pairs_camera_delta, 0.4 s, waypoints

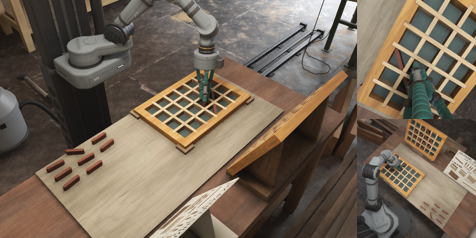R 110 -93 1387, 0 86 51, -86 26 -43, 15. Base. Camera 963, 1 -72 -69

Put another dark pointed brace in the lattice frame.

position x=+0 y=+7 z=+4 rotation rx=-0.4 ry=-0.4 rz=-0.3 grip=-6 | base forward=+0 left=+0 turn_left=+0.0
